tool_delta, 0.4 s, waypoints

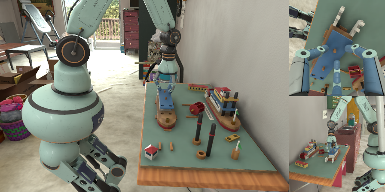R 115 353 862, 0 100 0, 100 0 -5, 46, tips 0 -31 147, 27 15 146, -26 16 147. Base. Camera 451, 1 42 91, 100 -1 0

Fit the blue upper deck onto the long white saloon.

R500500515500500500501t500500500i501500500m500500500
